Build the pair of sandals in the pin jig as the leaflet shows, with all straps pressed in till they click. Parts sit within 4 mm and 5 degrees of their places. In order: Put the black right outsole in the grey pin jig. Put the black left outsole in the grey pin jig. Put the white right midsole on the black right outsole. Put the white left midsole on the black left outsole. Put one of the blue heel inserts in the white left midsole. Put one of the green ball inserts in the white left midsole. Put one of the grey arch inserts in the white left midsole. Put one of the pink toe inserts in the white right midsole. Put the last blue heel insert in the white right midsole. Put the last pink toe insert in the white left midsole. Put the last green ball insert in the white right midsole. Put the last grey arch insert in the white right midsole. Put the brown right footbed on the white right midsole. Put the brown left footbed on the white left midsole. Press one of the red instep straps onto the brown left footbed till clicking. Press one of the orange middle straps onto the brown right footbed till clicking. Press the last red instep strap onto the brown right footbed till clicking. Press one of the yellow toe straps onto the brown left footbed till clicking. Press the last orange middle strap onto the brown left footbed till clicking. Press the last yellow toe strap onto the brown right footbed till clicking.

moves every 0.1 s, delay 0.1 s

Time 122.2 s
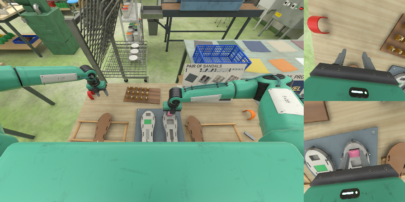C557 R530664330500600500600500500033e617579317 L407654364500600500600500507052e358554299 E500557

hold
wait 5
R501500499
R500502500
R500504500
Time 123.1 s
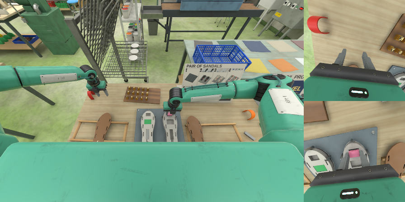C557 R530664330500600500600500500033e618579317 L407654364500600500600500507052e358554299 E500557

R500504499
R501504499
R501504499
R500504499
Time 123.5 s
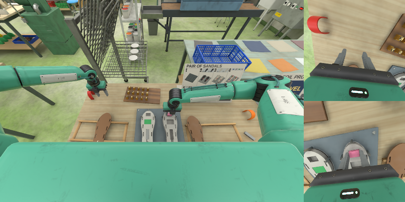C557 R530666330500600500600500500033e617580317 L407654364500600500600500507052e358554299 E500557

R500503499
hold
R501500499
hold
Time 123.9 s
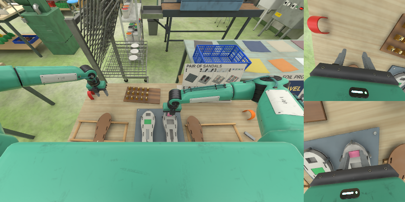C557 R530668330500600500600500500033e617581317 L407654364500600500600500507052e358554299 E500557

hold
R501499499500500500510
R501499499500500500509
hold
hold
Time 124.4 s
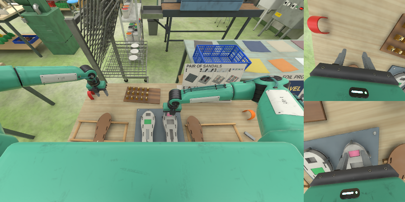C557 R530668330500600500600500500042e617581316 L407654364500600500600500507052e358554299 E500557

R500499499 L501498499
R500492499 L501490499
R500482499 L502480497500499500500
R500474500500496500500 L511469489500498500500
R500470501500491500508e501480505 L522463478500497500500
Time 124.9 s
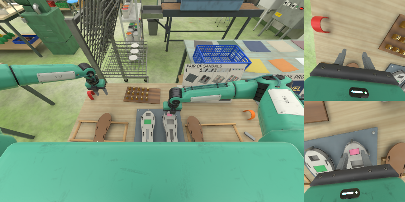C557 R530663330500600500600500501042e618579316 L408649364500600500600500508052e357552298 E500557

R499468504500483500500 L532466469500496500500e498484496
R498466506500476500500 L537472463500495500500
R497472506500475500500 L535484466500495500500
R498480505500478500500 L528497472499496500500
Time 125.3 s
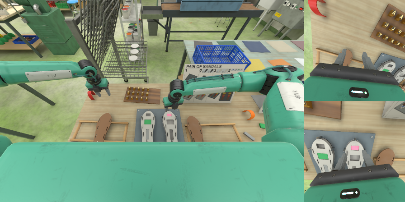C557 R529650333500600500596500528050e618570319 L421637351500600501599500514052e355547295 E500557

R498490504500484500500 L518505482
R499499502500491500500 L509510490500499500500
R500503500500496500500 L504508496
hold
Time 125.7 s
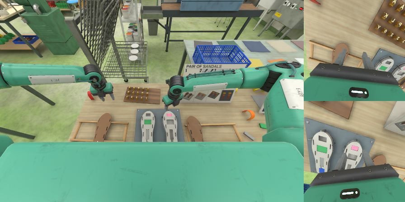C557 R528647334500600500589500546050e617567320 L428640344500600500598500518052e356547297 E500557

hold
L500499499
hold
hold
L501499499
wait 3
B500498499
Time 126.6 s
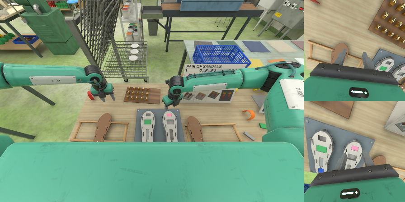C557 R528648334500600500588500547050e617567320 L428640344500600500598500518052e357548297 E500557

B501492497
B502482493
B504470489
R505500500 B505460484
